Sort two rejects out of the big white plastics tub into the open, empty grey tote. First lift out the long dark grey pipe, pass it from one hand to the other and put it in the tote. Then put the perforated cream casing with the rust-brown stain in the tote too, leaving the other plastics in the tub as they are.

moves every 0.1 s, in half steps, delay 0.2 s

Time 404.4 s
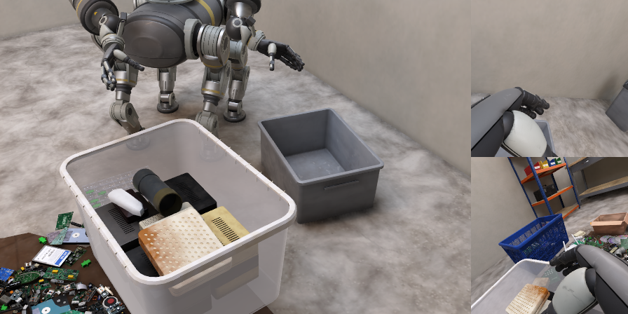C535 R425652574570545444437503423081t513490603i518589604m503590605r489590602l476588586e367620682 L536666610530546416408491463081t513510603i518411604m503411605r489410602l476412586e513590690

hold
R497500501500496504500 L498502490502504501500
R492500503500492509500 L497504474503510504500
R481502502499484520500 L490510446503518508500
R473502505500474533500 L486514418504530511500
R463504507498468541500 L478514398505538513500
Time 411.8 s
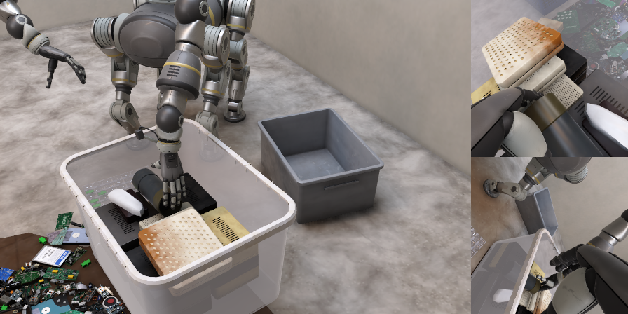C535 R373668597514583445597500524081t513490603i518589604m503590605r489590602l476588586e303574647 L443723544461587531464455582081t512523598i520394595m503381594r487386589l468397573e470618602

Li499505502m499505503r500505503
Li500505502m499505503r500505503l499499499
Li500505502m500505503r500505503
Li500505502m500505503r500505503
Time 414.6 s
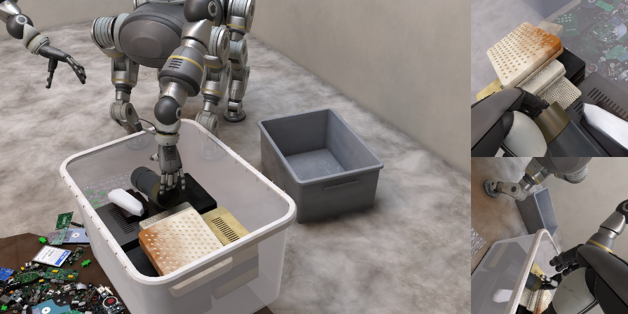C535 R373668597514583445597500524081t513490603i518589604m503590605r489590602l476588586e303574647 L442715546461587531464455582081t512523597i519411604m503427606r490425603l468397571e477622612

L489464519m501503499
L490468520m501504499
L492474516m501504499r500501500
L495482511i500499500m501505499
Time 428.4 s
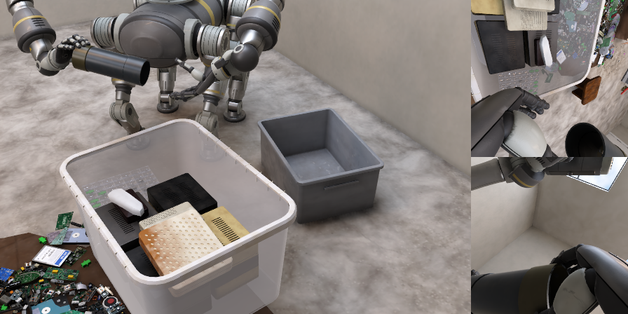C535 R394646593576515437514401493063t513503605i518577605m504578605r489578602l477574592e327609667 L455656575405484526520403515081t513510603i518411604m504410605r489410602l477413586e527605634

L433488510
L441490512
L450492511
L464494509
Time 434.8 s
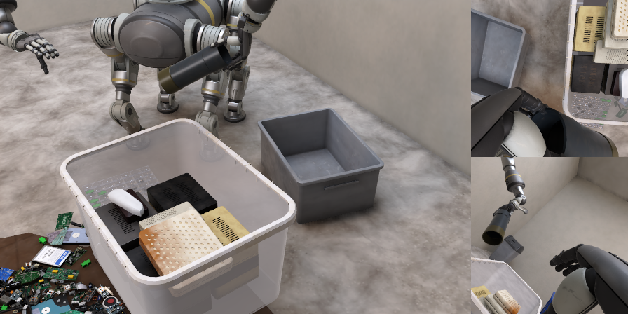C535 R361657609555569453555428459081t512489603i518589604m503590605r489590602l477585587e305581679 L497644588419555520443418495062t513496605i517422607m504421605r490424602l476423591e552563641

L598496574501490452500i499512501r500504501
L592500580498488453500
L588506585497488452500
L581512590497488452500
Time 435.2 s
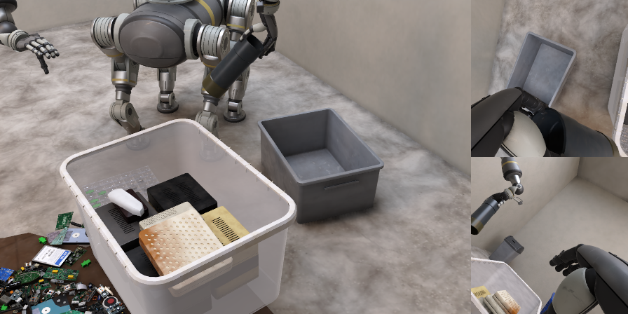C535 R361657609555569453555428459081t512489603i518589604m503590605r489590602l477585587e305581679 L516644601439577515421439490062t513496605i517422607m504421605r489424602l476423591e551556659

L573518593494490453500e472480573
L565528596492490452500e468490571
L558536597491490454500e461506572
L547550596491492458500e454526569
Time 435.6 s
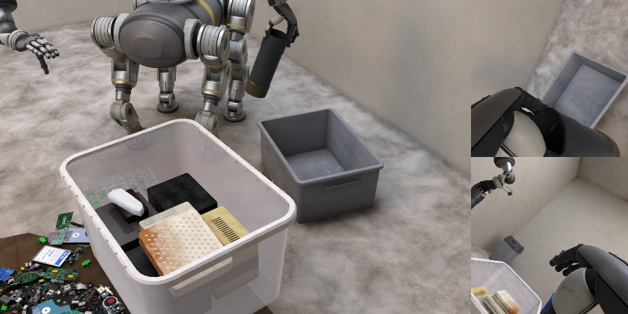C535 R361657609555569453555428459081t512489603i518589604m503590605r489590602l477585587e305581679 L535649623473596507405474485062t513496605i517422607m504422605r489424603l476423591e545552676

L536562591491494464500e449540564
L525576581494496475500e455548547
L516588572497498488500e458556531
R500502500 L509602555e465568512
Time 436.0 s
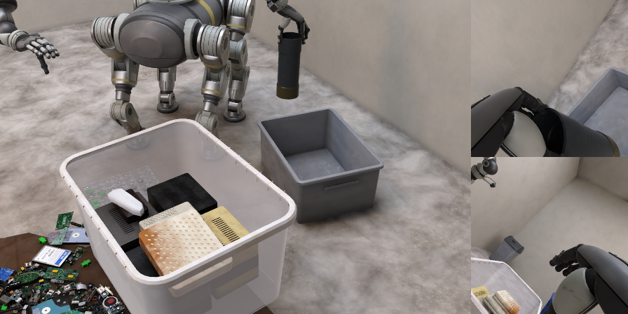C535 R361657609555569453555428459081t512489603i518589604m503590605r489590602l477585587e305581679 L543660640496600500402497481062t513496605i517422607m504422605r489424603l476423591e535559689

L503608539e467576500
L499614524e466588488
L498618514t501459490e465594476
L498620504e464594465
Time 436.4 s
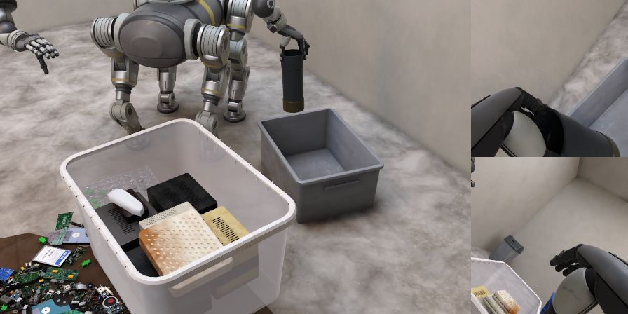C535 R361657609555569453555428459081t512489603i518589604m503590605r489590602l477585587e305582679 L545682651500600500402500480062t513496605i517422607m504422605r489424603l476423591e527576690

L501618503e459596456
L502614501e453592451
L501606503e452586443
L500580500e462564450
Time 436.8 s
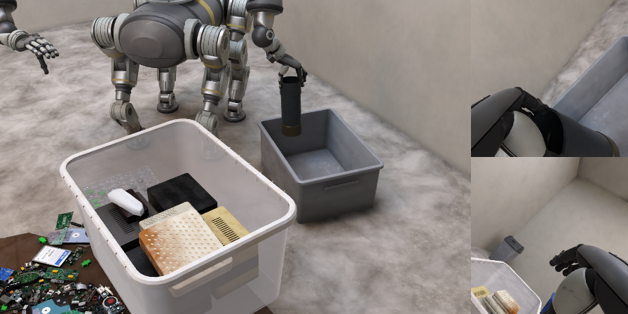C535 R361657609555569453555428459081t512489603i518589604m503590605r489590602l477585587e305581679 L545711652499600499402499480062t513496605i517422607m504421605r489424603l476423591e518596681

L501548503e474540465
L503522504e488518483
hold
hold
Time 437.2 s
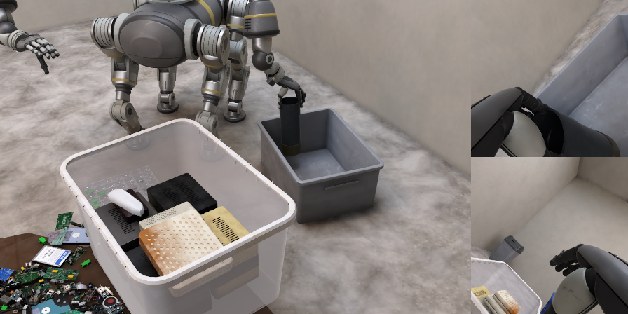C535 R361657609555569453555428459081t512489603i518589604m503590605r489590602l477585587e305581679 L545723652499600500402499480062t513496605i517422607m504421605r489424603l476423591e512606673

hold
Li500511501
hold
L502498501
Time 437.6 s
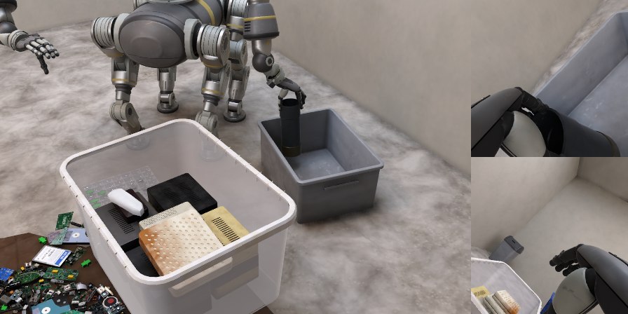C535 R361657609555569453555428459081t512489603i518589604m503590605r489590602l477585587e305581679 L545724652500600500402500480062t513496605i518422607m504421605r489424603l476423591e512606673

hold
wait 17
Li498510501
hold
hold
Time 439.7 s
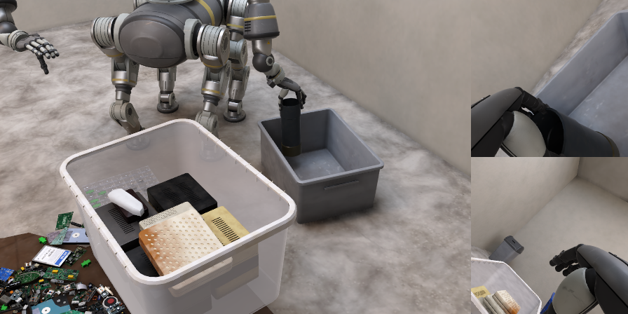C535 R361657609555569453555428459081t512489603i518589604m503590605r489590602l477585587e305581679 L545724652500600500402500480062t513496605i518422607m504421605r489424603l476423591e512606673

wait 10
L502506501
L504514500500500504500
L508526502500500509500
L513536502501500512500
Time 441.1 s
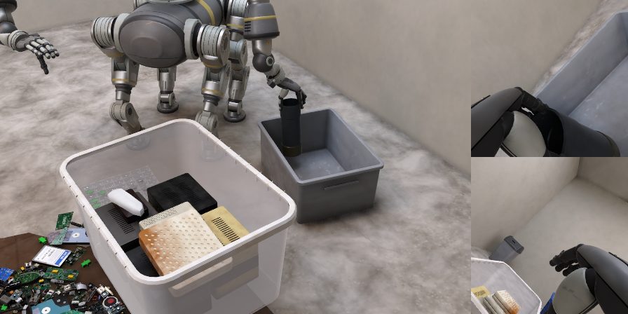C535 R361657609555569453555428459081t512489603i518589604m503590605r489590602l477585587e305581679 L545725652499600500402499480062t513496605i517422607m504421605r489424603l476423591e512607671

L512542503501500512500
L511542501500500509500
L506536501
L502528501501500503500
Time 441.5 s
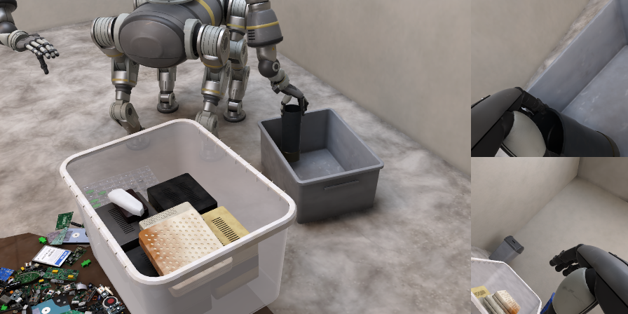C535 R361657609555569453555428459081t512489603i518589604m503590605r489590602l477585587e305581679 L547733652491600500402491480062t513496605i517422607m504421605r489424603l476423591e508614661

L499518502
L499510502
hold
hold
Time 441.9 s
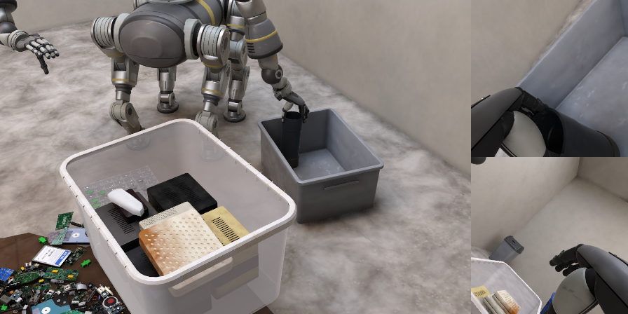C535 R361657609555569453555428459081t512489603i518589604m503590605r489590602l477585587e305581679 L548738652489599500403490480062t513496605i517422607m504421605r489424603l476423591e503619649

hold
hold
hold
hold
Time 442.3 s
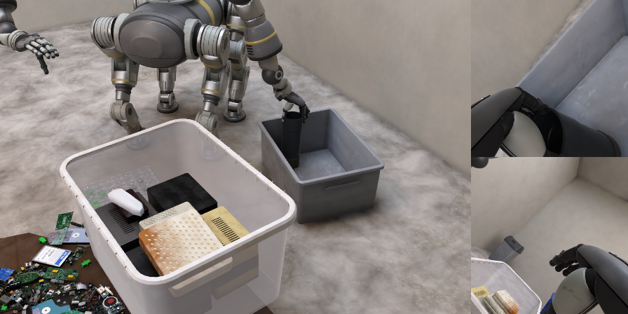C535 R361657609555569453555428459081t512489603i518589604m503590605r489590602l477585587e305581679 L548738653489599500403490480062t513496605i517422607m504421605r489424603l476423591e503619648

hold
hold
hold
hold
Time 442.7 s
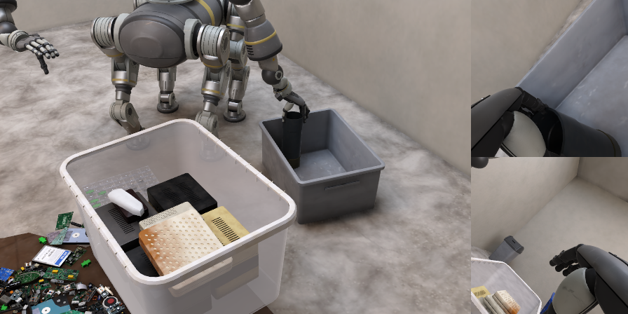C535 R361657609555569453555428459081t512489603i518589604m503590605r489590602l477585587e305581679 L548738653490599500403490480062t513496605i517422607m504421605r489424603l476423591e503619648

hold
hold
hold
hold
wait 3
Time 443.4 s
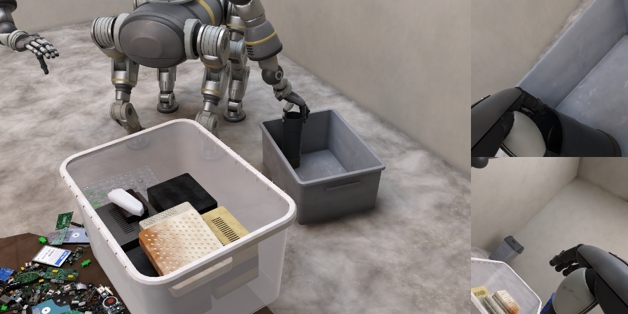C535 R361657609555569453555428459081t512489603i518589604m503590605r489590602l477585587e305581679 L548738653490599500403490480062t513496605i517422607m504421605r489424603l476423591e503619648

hold
hold
hold
hold
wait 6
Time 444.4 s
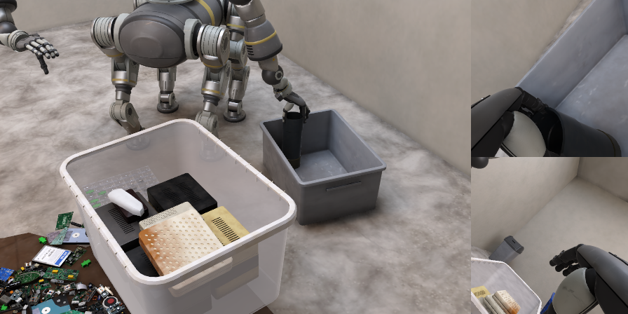C535 R361657609555569453555428459081t512489603i518589604m503590605r489590602l477585587e305581679 L548738652490599500402490480062t513496605i517422607m504421605r489424603l476423591e503619648

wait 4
L495504502t500478498i500505501m500508500r500502500
Lt499500500i500499500m500501500r500501500
Lt500501500m500499500r500499500l500499500
hold
Lt500499500i499500500m500499500r500498500l500498500
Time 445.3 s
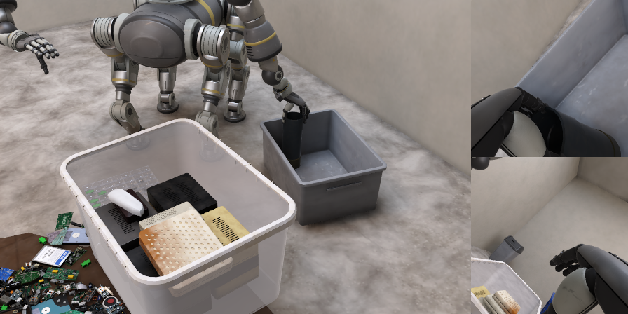C535 R361657609555569453555428459081t512489603i518589604m503590605r489590602l477585587e305581679 L548738652490599500402490480065t513498604i518420607m504420605r489423603l476423591e502620647

Lt499500500m500499500r500498500
L499500502t500503500i499500500m500495500r500495500l500496498
Lt499508499i500495499m500492500r500492500l500493497
Lt499514498i500492498m500492500r500492500l500491496
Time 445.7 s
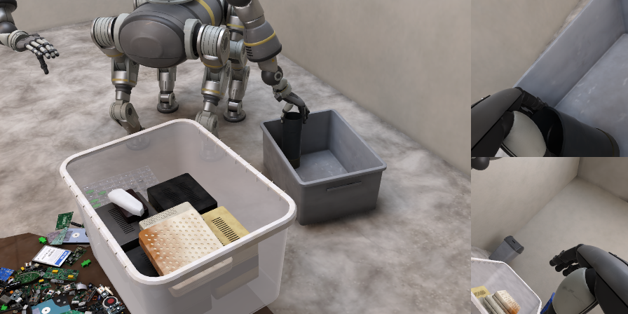C535 R361657609555569453555428459081t512489603i518589604m503590605r489590602l477585587e305581679 L548738652489599500403490480069t513500604i518419607m504418605r489421603l477422590e502620647

Lt500511498i500492497r500492499l500492496
Lt500505499i500495498
Lt500499500
hold
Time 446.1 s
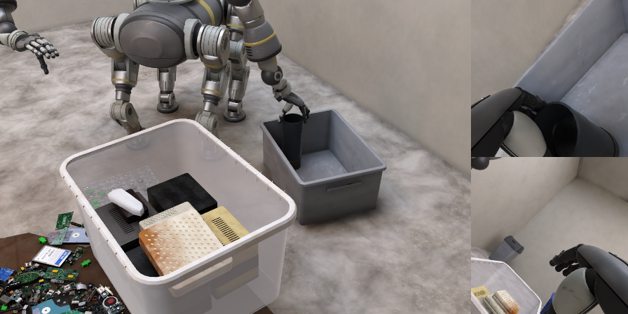C535 R361657609555569453555428459081t512489603i518589604m503590605r489590602l477585587e305581679 L548738653489599500403490480081t513512603i517413605m504410605r489412603l477413586e502620647

hold
hold
hold
hold
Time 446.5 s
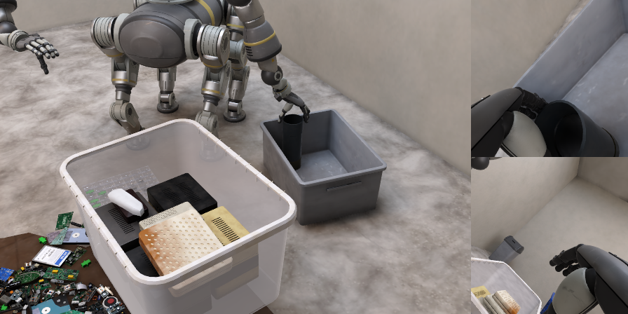C535 R361657609555569453555428459081t512489603i518589604m503590605r489590602l477585587e305581679 L548738653489599500403490480081t512511603i517411604m504410605r489410602l477412586e502620647

hold
L497500501
L497494501
L502478501e528472580
L504458500e535458599
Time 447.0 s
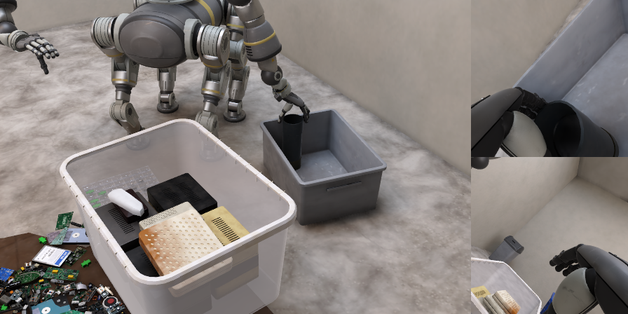C535 R361657609555569453555428459081t512489603i518589604m503590605r489590602l477585587e305581679 L547738653489599500403490480081t512511603i517411604m504410605r489410602l477412586e503618651

L503442499500502500500e540446597
L497428496
L495412491501506503500
L492396485502512505500
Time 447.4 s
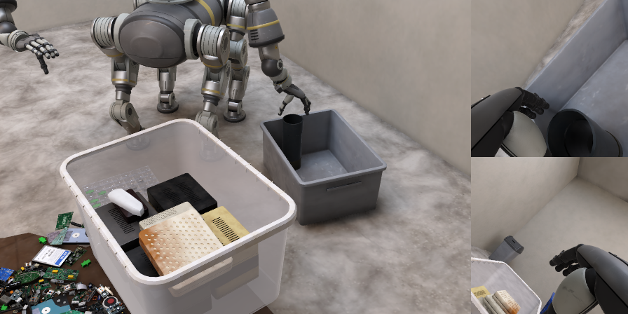C535 R361657609555569453555428459081t512489603i518589604m503590605r489590602l477585587e305581679 L548726653490599501402490481081t512511603i517411604m504410605r489410602l477412586e511607671

L485390475502518510500e568400553
L477388465504524511500e572400530
L471392455505530513500e568406511
L463398444505536513500e566412492
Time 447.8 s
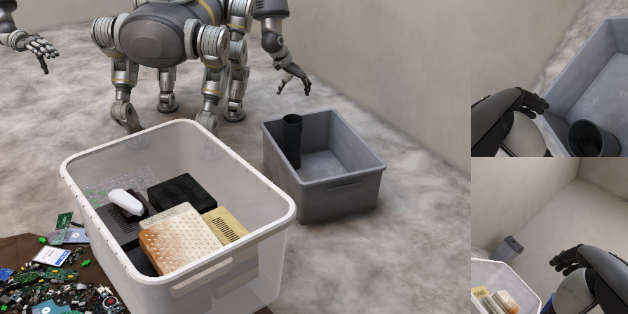C535 R361657609555569453555428459081t512489603i518589604m503590605r489590602l477585587e305582679 L544700647484599507401484495081t512511603i517411604m504410605r489410602l477412586e525587683

L457406433505538513500e564422473
L450416425505540513500e560434458
L446426418503540512500e554450444
L442434414503540512500
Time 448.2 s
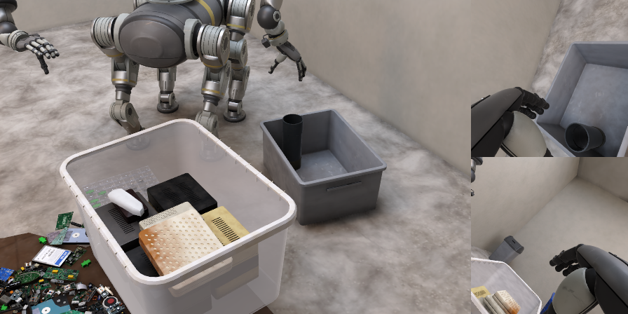C535 R361657609555569453555428459081t512489603i518589604m503590605r489590602l477585587e305582679 L536682635479597514405476518081t512511603i517411604m504410605r489410602l477412586e538571678

L439442411503540512500
L436452407502540510500e535488417
L432460403500540509500e530498406
L430468402501540507500e521510401
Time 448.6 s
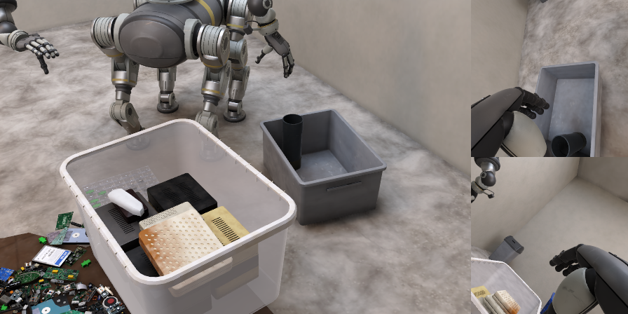C535 R361657609555569453555428459081t512489603i518589604m503590605r489590602l477585587e305582679 L521669614477594524418468548081t512511603i517411604m504410605r489410602l477412586e547565663

L430476402499540506500e512518401
L428486401499542506500e503526402
L426492400497542505500e492536407
L426498400497540505500
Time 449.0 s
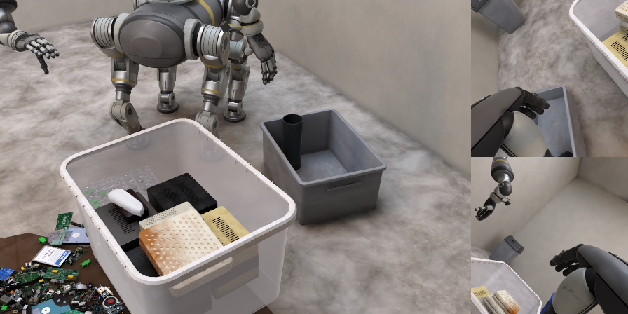C535 R361657609555569453555428459081t512489603i518589604m503590605r489590602l477585587e305582679 L508664596480593530435465568081t512511603i517411604m504410605r489410602l477412586e550569642

L426506400496540505500
L426516400494540504500
L425522402494540504500
L424530404493542501500
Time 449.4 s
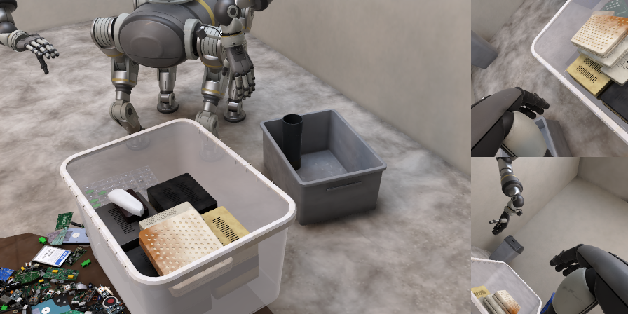C535 R361657609555569453555428459081t512489603i518589604m503590605r489590602l477585587e305581679 L490666572488594532463465586081t512511603i517411604m504410605r489410602l477412586e544582628

L425540406491542500500
L429550412491540500500
L434558417491536500500
L437568423491532500500
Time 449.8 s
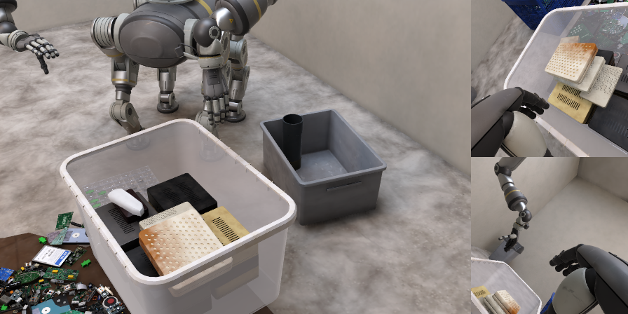C535 R361657609555569453555428459081t512489603i518589604m503590605r489590602l477585587e305581679 L475676553497595530490470595081t512511603i517411604m504410605r489410602l477412586e529599617

L442580432494526499500
L451592441494518499500
L461600452496512500500e409536458
L471606464e406528461
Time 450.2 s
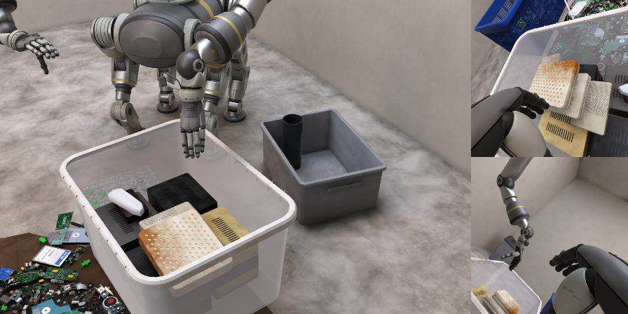C535 R361657609555569453555428459081t512489603i518589604m503590605r489590602l477585587e305581679 L465691540502597526506474596081t512511603i517411604m504410605r489410602l477412586e510609607

L481596475498502499500
L489570486
L496542494
L499518497
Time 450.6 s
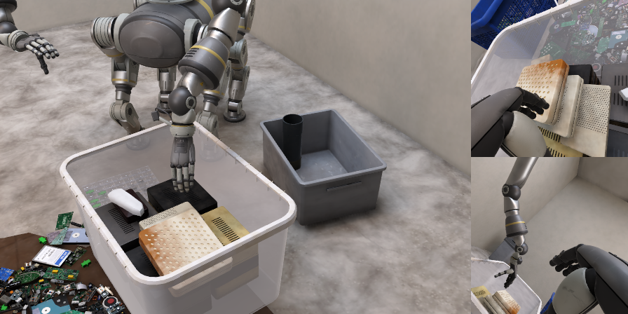C535 R361657609555569453555428459081t512489603i518589604m503590605r489590602l477585587e305581679 L460711534503597525509475596081t512511603i517411604m504410605r489410602l477412586e492614600

L500506500
hold
hold
hold
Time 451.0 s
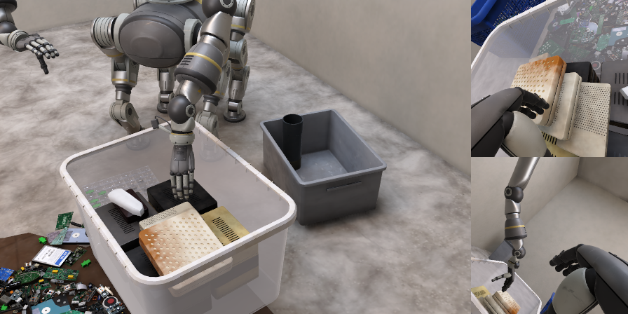C535 R361657609555569453555428459081t512489603i518589604m503590605r489590602l477585587e305581679 L459713534503597525509475596081t512511603i517411604m504410605r489410602l477412586e489614599

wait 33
Lm500496499r500496499l499498499
Li502486493m500485495r498485493l497495496
Li503488495m500484495r498485493l496496497
Li503489495m500484494r498485492l496496497
Li502491494m500485492r498486490l497496497
